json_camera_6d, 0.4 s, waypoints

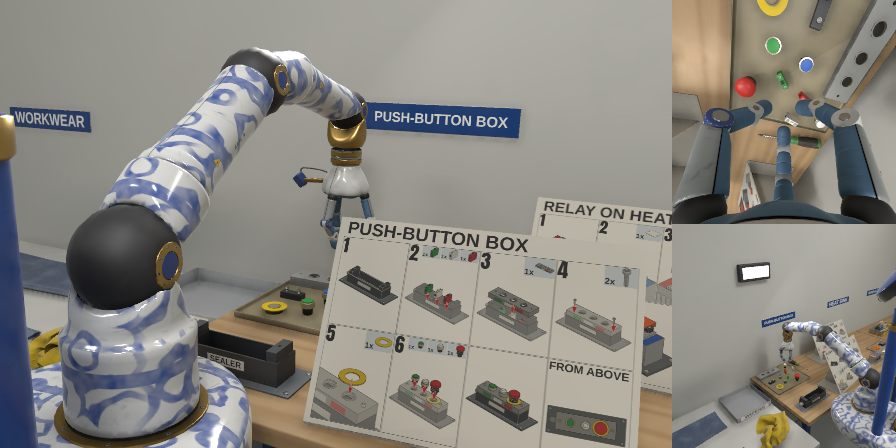R 16 30 1209, -2 97 24, 64 -17 75, 32, tips 0 -24 147, 21 12 147, -21 12 147. Base. Camera 468, 3 -97 -23
{"arm": {"position": [0.016, 0.030, 1.209], "rotation": [-0.770, -0.169, 0.615, 0.638, -0.168, 0.752], "gripper": 0.032, "thumb": [0.000, -0.024, 0.147], "index": [0.021, 0.012, 0.147], "middle": [-0.021, 0.012, 0.147]}, "base": [0.000, 0.000, 0.000]}

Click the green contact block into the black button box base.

{"arm": {"position": [0.012, 0.151, 1.230], "rotation": [-0.750, -0.174, 0.639, 0.661, -0.161, 0.733], "gripper": 0.032, "thumb": [0.000, -0.024, 0.147], "index": [0.021, 0.012, 0.147], "middle": [-0.021, 0.012, 0.147]}, "base": [0.000, 0.000, 0.000]}
